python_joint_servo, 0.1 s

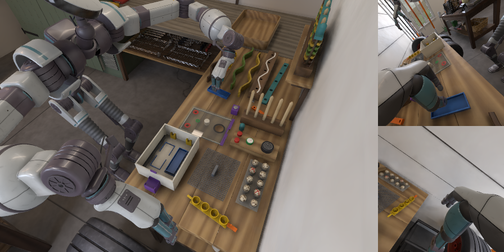R joints 135 74 -83 100 -100 74 -154, 750 -484 284, -1 0 -100, 100 0 -1, 119, tips 21 -14 152, 30 130 154, 6 130 155. L joints 112 70 -83 105 118 -68 -62, 642 314 63, 0 0 -100, -1 100 0, 9, tips 21 -37 153, 24 -79 154, 9 -54 93. Torso joints 352. Base. Camera 930 -586 880, -29 56 -78, 90 44 -2
right.servo_j([2.351, 1.299, -1.456, 1.748, -1.742, 1.298, -2.680])
right.gripper.move(0.119)
right.move_thumb(0.021, -0.014, 0.152)
right.move_index(0.030, 0.130, 0.154)
right.move_middle(0.006, 0.130, 0.155)
left.servo_j([1.959, 1.227, -1.451, 1.830, 2.062, -1.192, -1.082])
left.gripper.move(0.009)
left.move_thumb(0.021, -0.037, 0.153)
left.move_index(0.024, -0.079, 0.154)
left.move_middle(0.009, -0.054, 0.093)
torso.move(0.352)
base.move(0.000, 0.000, 0.000)

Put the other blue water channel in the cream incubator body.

left.servo_j([1.924, 1.222, -1.455, 1.814, 2.050, -1.169, -1.109])
left.move_thumb(0.021, -0.038, 0.153)
left.move_index(0.023, -0.079, 0.155)
left.move_middle(0.009, -0.055, 0.093)
